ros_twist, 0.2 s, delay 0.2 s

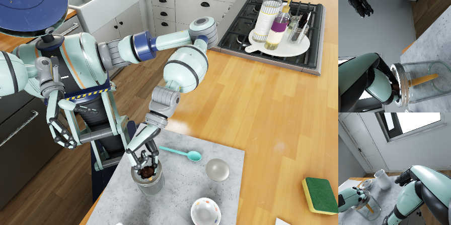R 392 76 1104, 47 68 -57, 82 -57 -1, 96, tips 15 -12 123, 21 104 125, 4 106 126, -13 107 122. L 560 223 1037, 79 -1 -62, -1 100 -3, 6, tips 16 -31 124, 16 -58 125, 7 -45 63, -10 -42 56. Camera 770 257 1550, -61 13 -78, 28 96 -6

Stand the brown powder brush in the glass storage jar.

right_twist: {linear: {x: 0.000, y: 0.000, z: 0.000}, angular: {x: 0.00, y: 0.00, z: 0.00}}
right_gripper: {position: 0.096}
right_thumb: {thumb_x: 0.000, thumb_y: 0.000, thumb_z: 0.000}
right_index: {index_x: 0.000, index_y: 0.000, index_z: 0.000}
right_middle: {middle_x: 0.000, middle_y: 0.000, middle_z: 0.000}
right_ring: {ring_x: 0.000, ring_y: 0.000, ring_z: 0.000}
left_twist: {linear: {x: -0.002, y: 0.001, z: -0.001}, angular: {x: -0.01, y: 0.00, z: -0.06}}
left_gripper: {position: 0.007}
left_thumb: {thumb_x: -0.005, thumb_y: 0.025, thumb_z: 0.005}
left_index: {index_x: -0.006, index_y: -0.025, index_z: 0.005}
left_middle: {middle_x: 0.000, middle_y: 0.000, middle_z: 0.000}
left_ring: {ring_x: 0.000, ring_y: 0.009, ring_z: 0.000}
